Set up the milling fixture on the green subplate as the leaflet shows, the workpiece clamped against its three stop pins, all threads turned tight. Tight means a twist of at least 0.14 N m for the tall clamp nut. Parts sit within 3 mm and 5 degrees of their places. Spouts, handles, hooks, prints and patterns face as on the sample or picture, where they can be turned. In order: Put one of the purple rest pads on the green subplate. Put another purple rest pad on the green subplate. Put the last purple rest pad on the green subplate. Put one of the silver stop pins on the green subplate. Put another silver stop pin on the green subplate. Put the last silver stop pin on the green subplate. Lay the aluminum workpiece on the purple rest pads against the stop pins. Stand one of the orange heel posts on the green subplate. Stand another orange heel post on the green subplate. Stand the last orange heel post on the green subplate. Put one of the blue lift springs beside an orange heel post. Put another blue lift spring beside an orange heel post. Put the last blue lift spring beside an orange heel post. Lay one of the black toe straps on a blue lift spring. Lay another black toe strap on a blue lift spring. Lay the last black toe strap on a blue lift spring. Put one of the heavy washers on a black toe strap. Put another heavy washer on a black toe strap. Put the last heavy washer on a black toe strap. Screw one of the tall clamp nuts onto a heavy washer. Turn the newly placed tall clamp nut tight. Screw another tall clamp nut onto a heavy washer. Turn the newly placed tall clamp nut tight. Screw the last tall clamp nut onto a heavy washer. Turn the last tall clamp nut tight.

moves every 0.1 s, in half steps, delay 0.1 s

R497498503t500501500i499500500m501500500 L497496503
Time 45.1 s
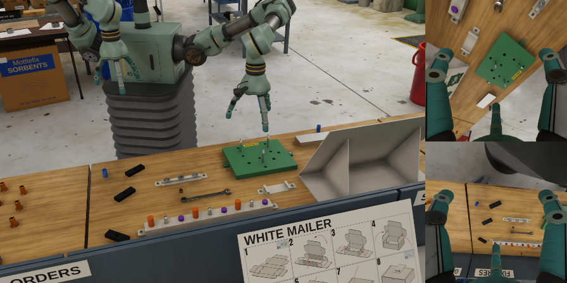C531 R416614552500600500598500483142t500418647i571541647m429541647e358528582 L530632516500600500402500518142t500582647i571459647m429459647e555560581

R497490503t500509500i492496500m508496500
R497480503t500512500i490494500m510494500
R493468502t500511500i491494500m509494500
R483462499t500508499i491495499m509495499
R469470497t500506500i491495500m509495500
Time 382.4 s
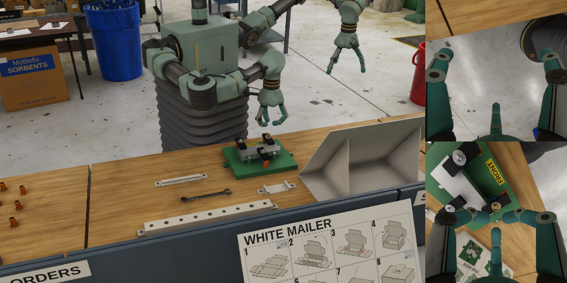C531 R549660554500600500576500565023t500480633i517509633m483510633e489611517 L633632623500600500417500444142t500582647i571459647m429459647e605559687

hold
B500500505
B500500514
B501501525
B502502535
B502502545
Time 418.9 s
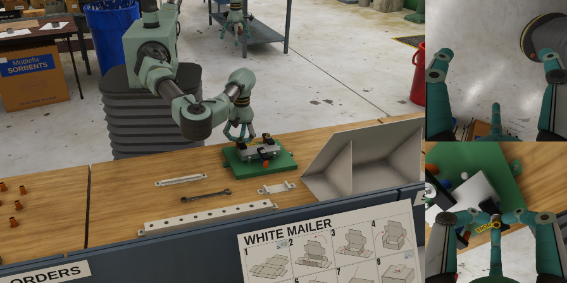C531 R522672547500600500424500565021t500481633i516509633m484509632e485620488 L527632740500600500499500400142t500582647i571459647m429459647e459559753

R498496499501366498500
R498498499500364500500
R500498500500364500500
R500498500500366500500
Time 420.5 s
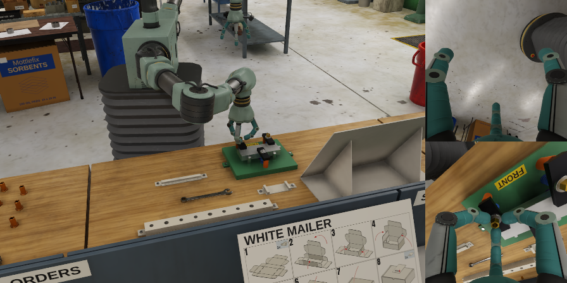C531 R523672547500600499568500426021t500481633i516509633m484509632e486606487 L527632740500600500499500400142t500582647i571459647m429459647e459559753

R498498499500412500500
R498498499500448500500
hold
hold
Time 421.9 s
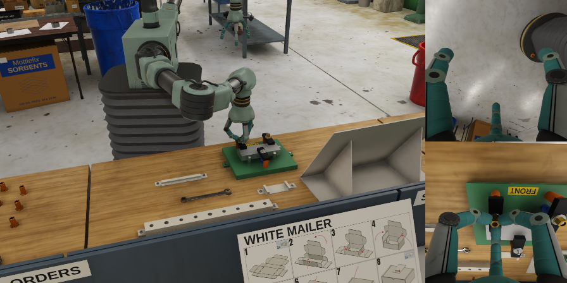C531 R523672547500600500597500475011t500484633i510506633m489506633e487604487 L527632739500600500499500400142t500582647i571459647m429459647e459559753

R496500499500598500500t500506497i494497495m507496495e500510500
R497500497500620500500t500504498i496498497m505497497
R497498500498632499500i495498497m505496497
R497498500498638499500t500503498i494497496m506496496
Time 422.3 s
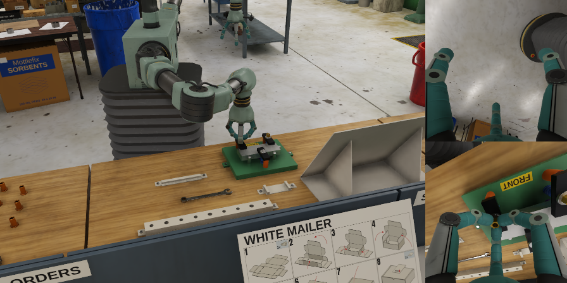C531 R522672547500600500575500434009t500486632i510505632m489507632e486606487 L527632740500600500499500400142t500582647i571459647m429459647e459559753

R497498500498638499500m507495495
R497498500501638498500t500504497i493496495m508495494
R497496500500638497500t500505497i492496494m509494494
R499496502498640499500m509494493
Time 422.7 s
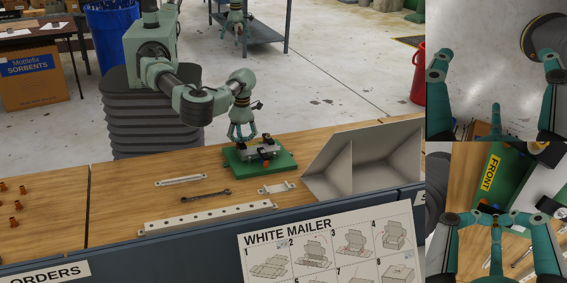C531 R522672547500600500505500400009t500486632i510505632m489507632e486609487 L527632739500600500499500400142t500582647i571459647m429459647e459559753

R499496502498640499500
R499496502500638500500
R499496502500638500500
R499496502500638500500
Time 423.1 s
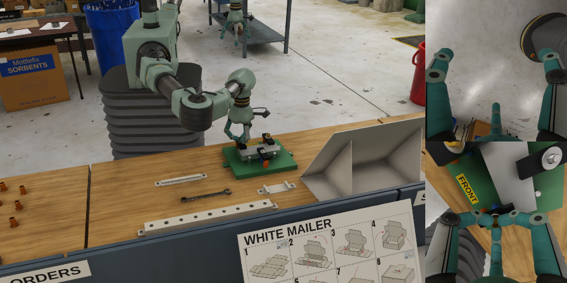C531 R522672547500600500432500427009t500487632i510506632m490507632e485613487 L527632739500600500499500400142t500582647i571459647m429459647e459559753

R500496503498640499500
R502496501498638499500
R502496501498638499500
R502496501498638499500e503520505
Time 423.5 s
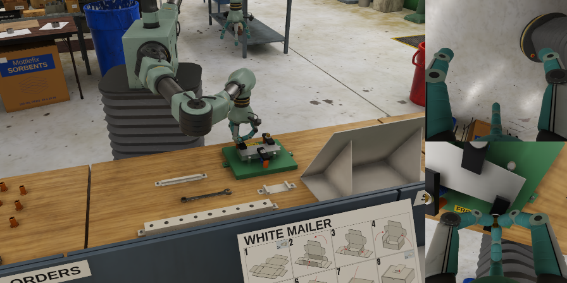C531 R522672547500600500401500489009t500487632i510506632m490507632e485617487 L527632739500600500499500400142t500582647i571459647m429459647e459559753

R502496501498640499500
R502496501498640499500
R501496498498640499500
R501496498498638499500
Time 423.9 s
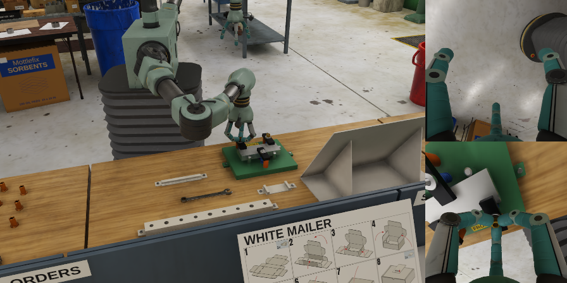C531 R522673547500600500430500571009t500487632i510506632m490507632e485620488 L527632739500600500499500400142t500582647i571459647m429459647e459559753

R501496498498638499500
R501496498498638499500
R501496498498640499500
R501496498498638499500
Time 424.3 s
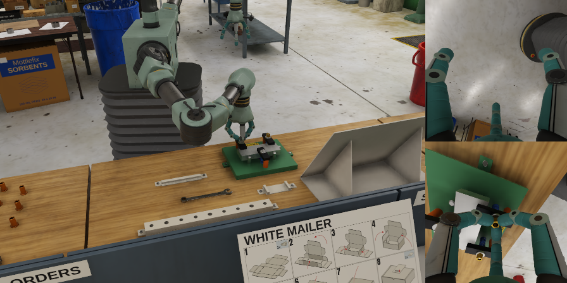C531 R522673547500600500502500600009t500487632i510506632m490507632e485625489 L527632740500600500499500400142t500582647i571459647m429459647e459559753

R500496497498626499500
R500496497501606498500i491496493m510495493
R498496499501570498500
R498496499500536500500
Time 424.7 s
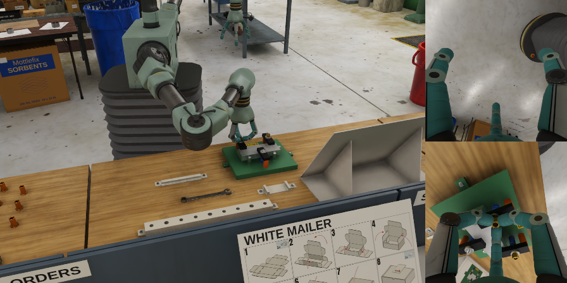C531 R522673547500600500569500572008t500487632i510506632m490506632e484631491 L527632740500600500499500400142t500582647i571459647m429459647e459559753

R498496499500512500500
Rt500502499i494497496m507497495
hold
hold
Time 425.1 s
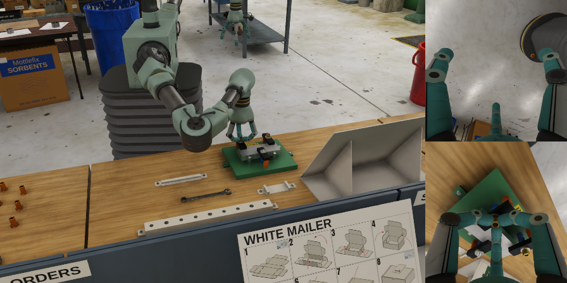C531 R522673547500600500580500560008t500487632i510506632m490507632e484632491 L527632740500600500499500400142t500582647i571459647m429459647e459559753

Rt500502499i497499498m504498498
Rt500501500i499500500m500499500
Rt500499500i501501500m499501500
Rt500497500i502501500m497501500
Rt500496499i503502499m497502499
Rt500496499i503502499m497502499
Rt500498500i504502500m497502500
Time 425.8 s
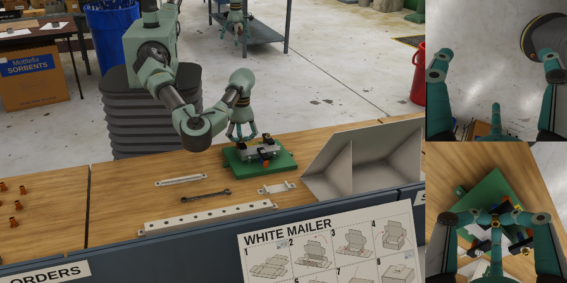C531 R522672547500600500580500560014t500484632i512507633m488508632e484632491 L527632740500600500499500400142t500582647i571459647m429459647e459559753

hold
Rm498500501
Ri501501500
R498498499500484500500
R498498499500454500500
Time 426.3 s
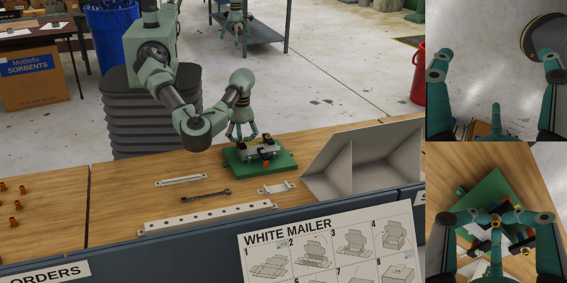C531 R522672547500600500580500560021t500481632i516509633m485509633e484632491 L527632740500600500499500400142t500582647i571459647m429459647e459559753

R498498499500420500500
R497498497500392500500
R497498497500376500500
R497498500500370500500
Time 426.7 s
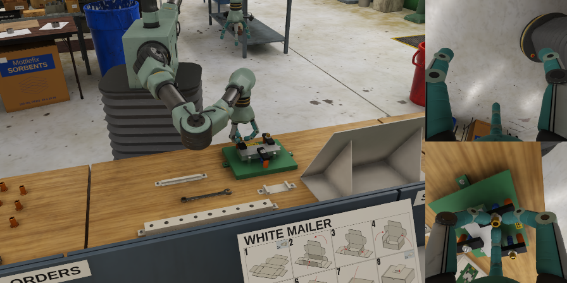C531 R522672547500600500559500580021t500481632i516509632m484509633e484629490 L527632740500600500499500400142t500582647i571459647m429459647e459559753

R497498500500366500500
R497498500502366501500
R497496497502366501500
R498496499502366501500
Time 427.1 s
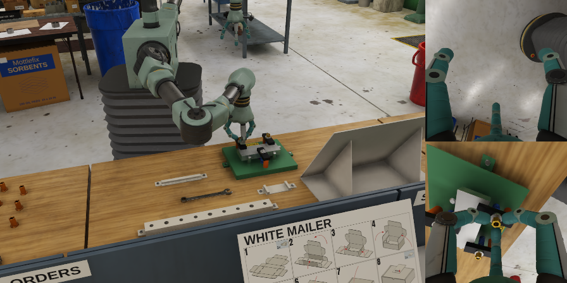C531 R522672547500600499479501598021t500481632i516509632m484509633e485623489 L527632740500600500499500400142t500582647i571459647m429459647e459559753

R498498499501366498500
R498498499501366498500
R498498499500366500500
R498498499500366500500
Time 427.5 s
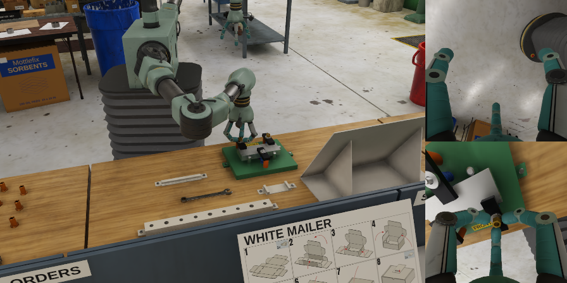C531 R522672547500600500422500562021t500481632i516509632m484509633e485619488 L527632740500600500499500400142t500582647i571459647m429459647e459559753

R498498499502364501500
R498498499502364501500
R498498499502364501500
R498498499500366500500
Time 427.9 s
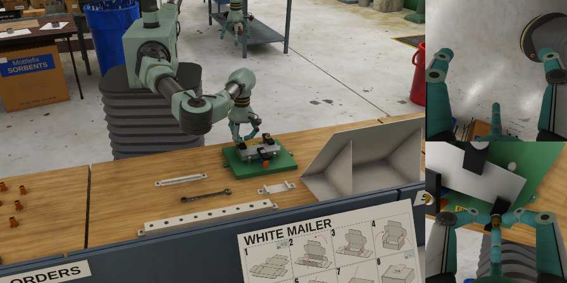C531 R522672547500600500402500479021t500481632i516509632m484509633e485615487 L527632740500600500499500400142t500582647i571459647m429459647e459559753

R498498499500366500500
R497498500500366500500
R497498500500366500500
R497498500502366501500
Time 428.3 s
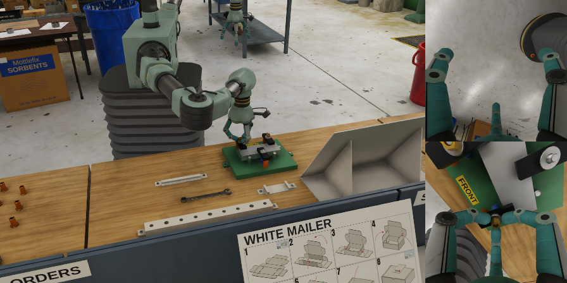C531 R523672547500600499445500416021t500481632i516509632m484509633e486611487 L527632739500600500499500400142t500582647i571459647m429459647e459559753

R498496499502366501500
R498496499502366501500
R498498499503364500500
R498498499501364498500
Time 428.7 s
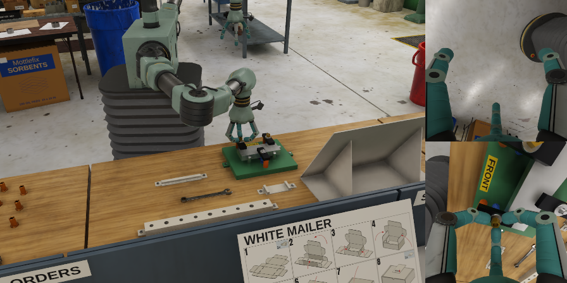C531 R522672547500600500519500402021t500481632i516509632m484509633e486608487 L527632740500600500499500400142t500582647i571459647m429459647e459559753

R498498499500372500500
R497498500500386500500
R497498500500414500500
R498498499500448500500
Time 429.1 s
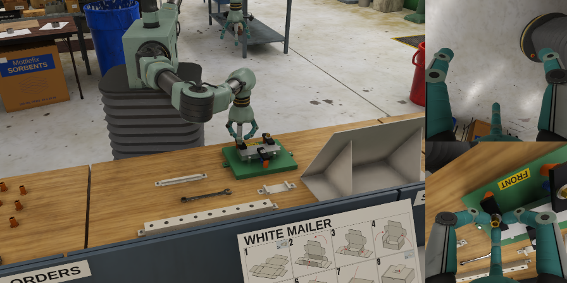C531 R522672547500600500581500441021t500481632i516509632m484509633e486605487 L527632739500600500499500400142t500582647i571459647m429459647e459559753

R498498499500478500500
hold
hold
hold
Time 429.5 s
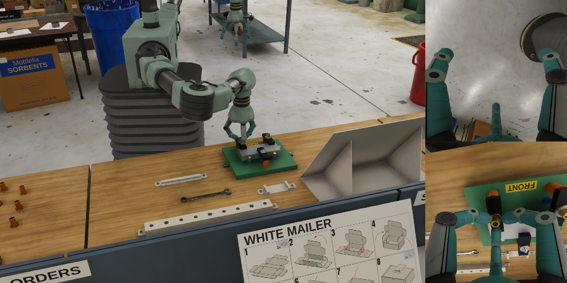C531 R522672547500600500592500461021t500481632i516509632m484509633e486605487 L527632740500600500499500400142t500582647i571459647m429459647e459559753

Rt500505500i496498500m505497500
R497500500
Ri496498500
Rt500499500i496497500m505497499
Ri496497500m501500500
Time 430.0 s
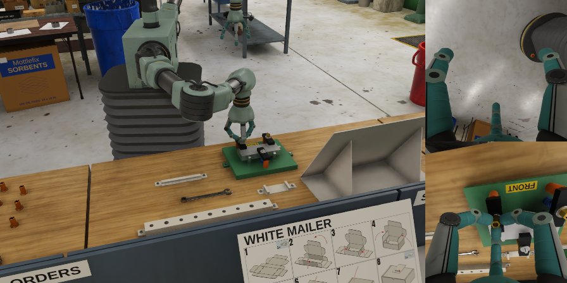C531 R522673547500600500592500461012t500486632i513507633m488507633e486605487 L527632740500600500499500400142t500582647i571459647m429459647e459559753

R498498499500504500500i496497500
R497498500500530500500t500501500i498499499m502499499
R497498500500562500500t500504498i496498496m506497496
R497498500500596500500
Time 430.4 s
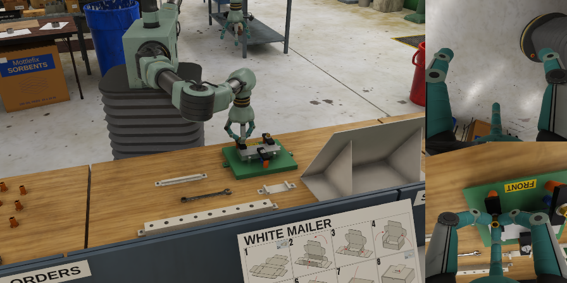C531 R522672547500600500589500454011t500484632i511506633m489507633e486605487 L527632740500600500499500400142t500582647i571459647m429459647e459559753

R497498500500618500500
R497496500500630500500i495498497m506496496e502512501
R497496500498634499500t500503498i494497496m507495495
R497496500498636499500t500504498
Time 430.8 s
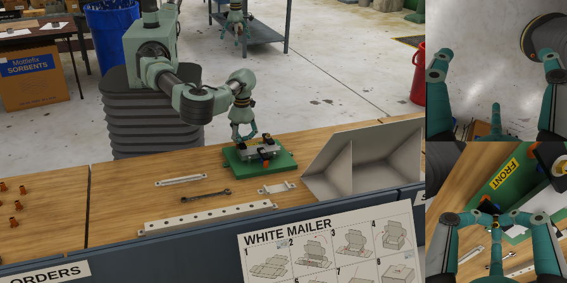C531 R522673547500600500541500409009t500486632i510506632m490507633e486607487 L527632739500600500499500400142t500582647i571459647m429459647e459559753

R499496502498636499500i493497495m508494494
R499496502498636499500t500505497i492496494m509494493
R499496502498634499500
R499496502498634499500
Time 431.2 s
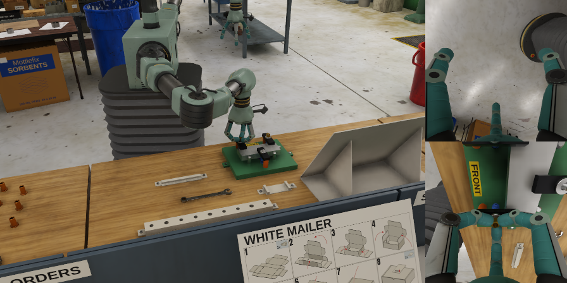C531 R522673547500600500464500407009t500487631i510506632m490507633e486610487 L527632739500600500499500400142t500582647i571459647m429459647e459559753

R499496502500634497500
R500496500500636497500
R500496500500636497500
R502496501500636500500
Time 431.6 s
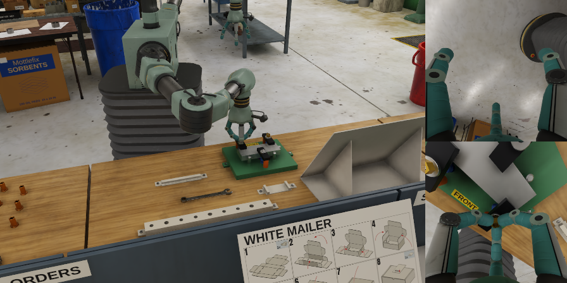C531 R522673547500600500413500450009t500487631i510506632m490507633e485614487 L527632739500600500499500400142t500582647i571459647m429459647e459559753

R502496501500634500500
R502496501500634500500
R500496500498634499500
R500496500498636499500
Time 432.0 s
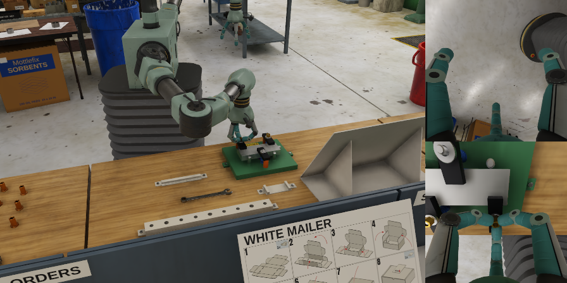C531 R522673547500600500406500535009t500487631i510506632m490507632e485618487 L527632739500600500499500400142t500582647i571459647m429459647e459559753

R500496500498636499500
R501496498498636499500
R501496498500636500500
R501496498500636500500
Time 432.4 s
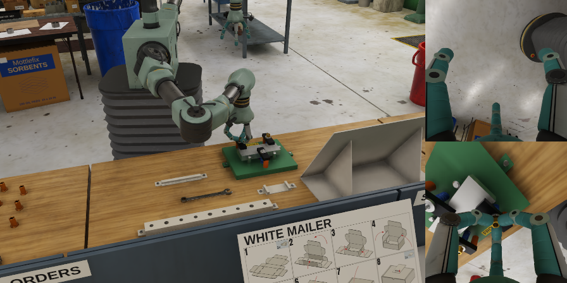C531 R522673547500600500459500591009t500487631i511506632m490507632e485622488 L527632740500600500499500400142t500582647i571459647m429459647e459559753

R501496498500636500500
R500496497498634499500
R500496497498632499500
R498496499498622499500
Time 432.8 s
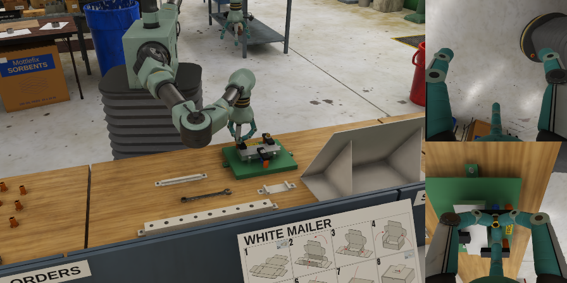C531 R522673547500600500535500594009t500487631i511506632m491507632e484627489 L527632740500600500499500400142t500582647i571459647m429459647e459559753

R498496499500606500500
R498496499500570500500i491497495
Rt500504498i492498496m507495494
Rt500502499i494499497m506496496
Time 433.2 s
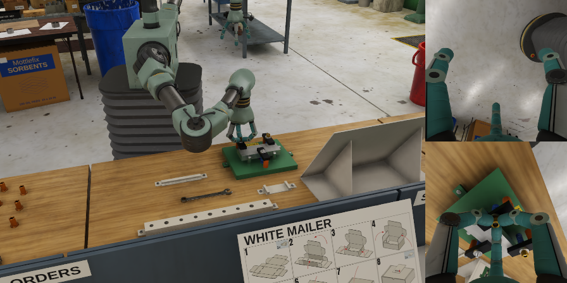C531 R522673547500600500580500561009t500487631i510506632m491506632e484632491 L527632739500600500499500400142t500582647i571459647m429459647e459559753

Rm506496495
Rt500503498
hold
Rt500502499i497499498m503498497
Rt500500501i499500500m500500501
Rt500498500i501501500m499501500
Rt500497500i502501500m498501500
Rt500496499i503502499m497502499
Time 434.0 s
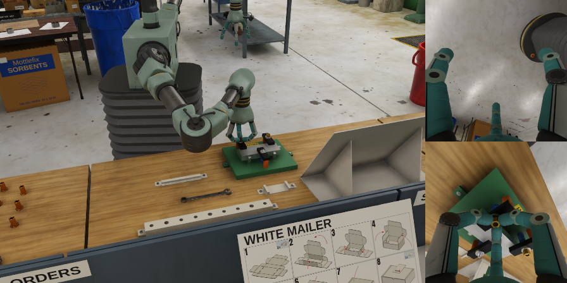C531 R522673547500600500581500559011t500485633i511506633m489507634e484632491 L527632740500600500499500400142t500582647i571459647m429459647e459559753

Ri503502500m497502500
Ri503502500m496502500
hold
Rt500500501i502501500
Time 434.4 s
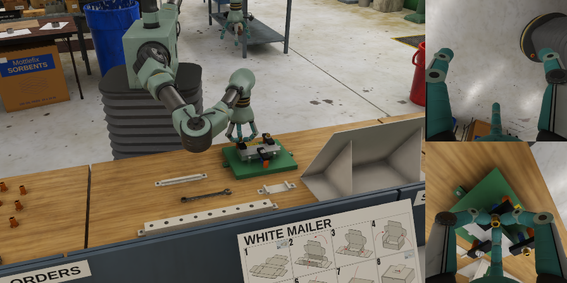C531 R522673547500600500581500559018t500482632i514508633m486509633e484632491 L527632739500600500499500400142t500582647i571459647m429459647e459559753

hold
R498498499500484500500
R498498499500456500500
R498496499500420500500
R498496499501392498500
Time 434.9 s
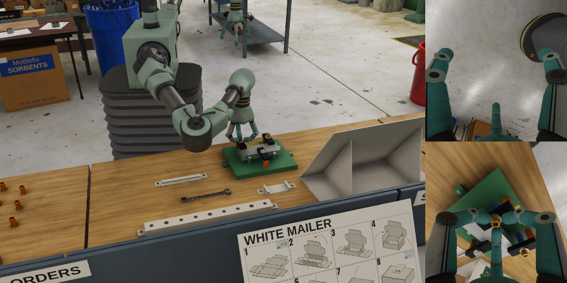C531 R522673547500600500578500562021t500481633i516509633m484510633e484631491 L527632740500600500499500400142t500582647i571459647m429459647e459559753

R497496497501376498500
R496498499501370498500
R497498500500366500500
R498498499500366500500
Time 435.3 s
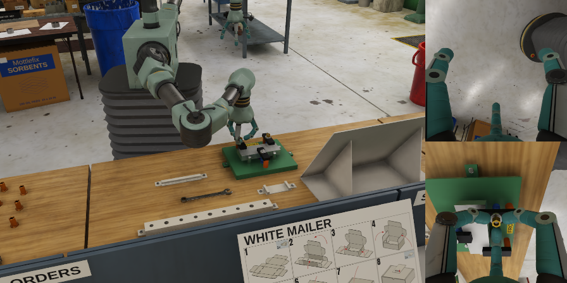C531 R522672547500600500519500598021t500481633i516509633m484510633e484626489 L527632740500600500499500400142t500582647i571459647m429459647e459559753

R498498499500366500500
R498498499502366501500
R498498499502366501500
R498498499500366500500
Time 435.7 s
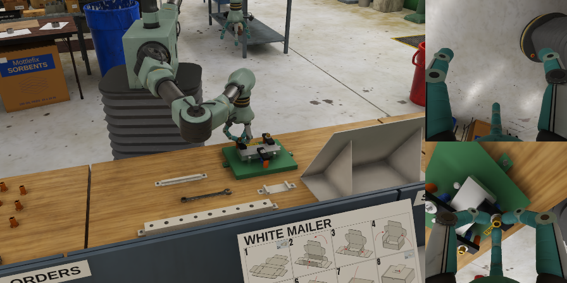C531 R522672547500600500453500588021t500481633i516509633m484510633e485621488 L527632740500600500499500400142t500582647i571459647m429459647e459559753

R498498499500366500500
R498498499500364500500
R498498499500364500500
R498498499500366500500
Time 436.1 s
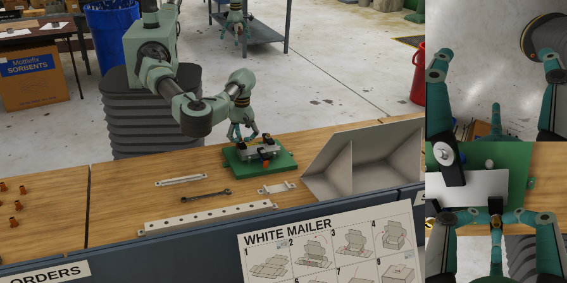C531 R522673547500600500402500520021t500482633i516509633m484510633e485617487 L527632739500600500499500400142t500582647i571459647m429459647e459559753

R497498500502366501500
R497498500502366501500
R498498499502366501500
R498498499501366498500
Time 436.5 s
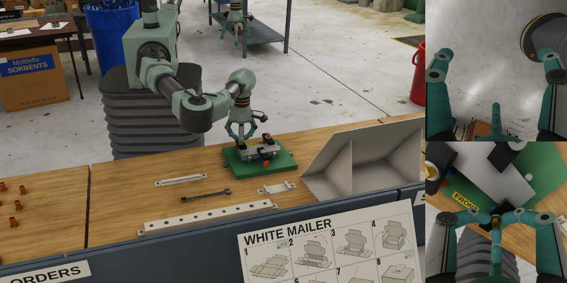C531 R522673547500600499411500454021t500482633i516509633m484510633e485614487 L527632739500600500499500400142t500582647i571459647m429459647e459559753

R498496499501364498500
R497496500500364500500
R497496500500364500500
R497498500500366500500
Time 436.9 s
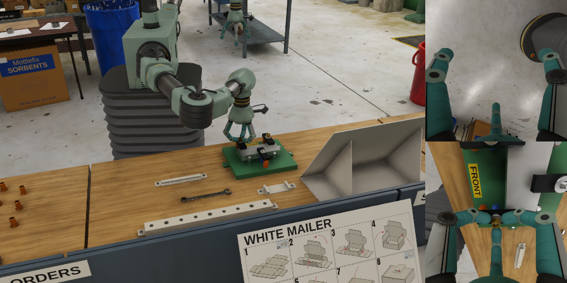C531 R522672547500600500470500405021t500482633i516509633m484510633e486610487 L527632739500600500499500400142t500582647i571459647m429459647e459559753

R498498499502366501500
R498498499502366501500e506474502
R498498499500372500500
R497498500500384500500
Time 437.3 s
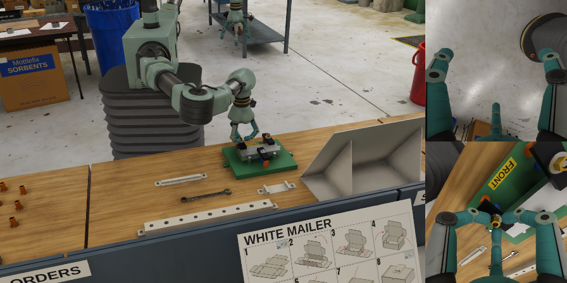C531 R522672547500600500554500416021t500482633i516509633m484510633e486607487 L527632740500600500499500400142t500582647i571459647m429459647e459559753

R497498500500414500500
R498498499500450500500
R498498499
R498498499500494500500
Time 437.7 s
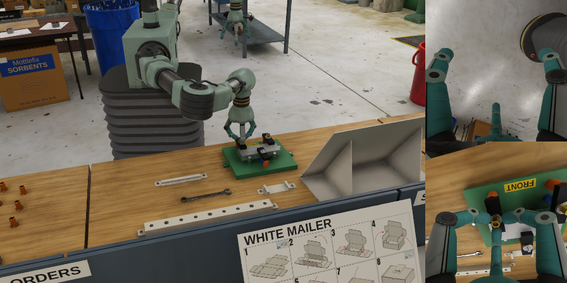C531 R522672547500600500590500457021t500482633i516509633m484510633e486604487 L527632740500600500499500400142t500582647i571459647m429459647e459559753

hold
hold
Rt500505500i496498500m504497500
R497500500
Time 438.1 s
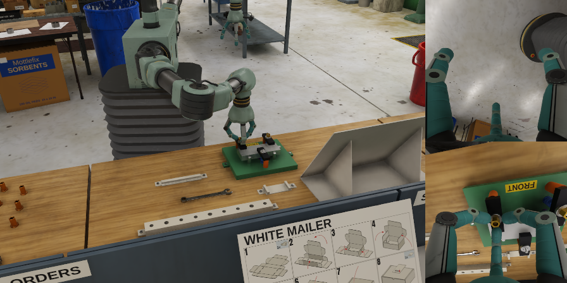C531 R522672547500600500592500460021t500482633i516509633m484510633e486604487 L527632739500600500499500400142t500582647i571459647m429459647e459559753

Rt500505500i496498500m504497500
Rt500499500i496497500m505497500
Rt500499500i496497500m505497500
R500498500500506500500i496497500m500499499
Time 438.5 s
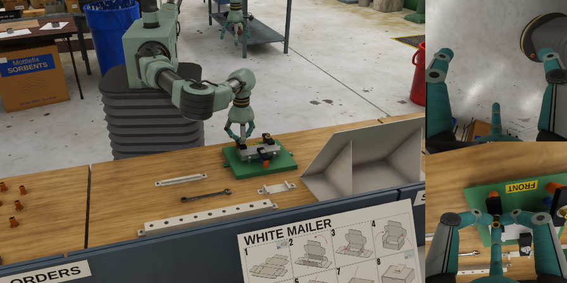C531 R522673547500600500591500460012t500486633i512507633m488507633e486604487 L527632740500600500499500400142t500582647i571459647m429459647e459559753

R498498499500530500500t500502499i498499498m503498497
R497498500500562500500t500505497i495498495m506497494
R497498500500596500500t500506497i494498495m508496495
R497498500500618500500
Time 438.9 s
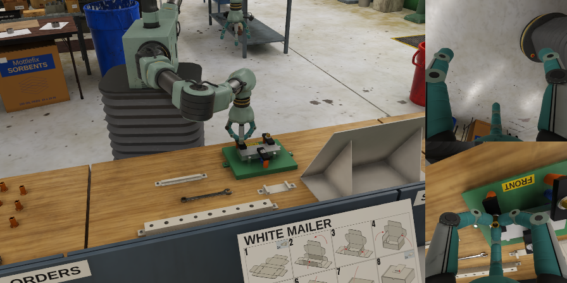C531 R522673547500600500581500442010t500486632i510505632m489506633e486605487 L527632739500600500499500400142t500582647i571459647m429459647e459559753

R498498499498630499500t500504498
R498498499498634499500i494496496m508495495
R499496502498634499500t500505497i493496495m508495494
R499496502500634497500t500505496i492496494m509494493
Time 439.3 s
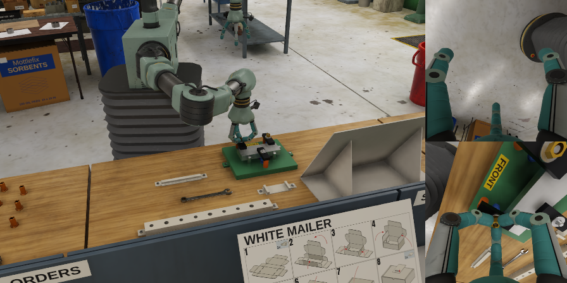C531 R522673547500600500530500405009t500487632i510506632m490506633e486608487 L527632739500600500499500400142t500582647i571459647m429459647e459559753

R499496502501634498500
R499496502501634498500
R500496500500636500500t500505497
R500496500498636499500
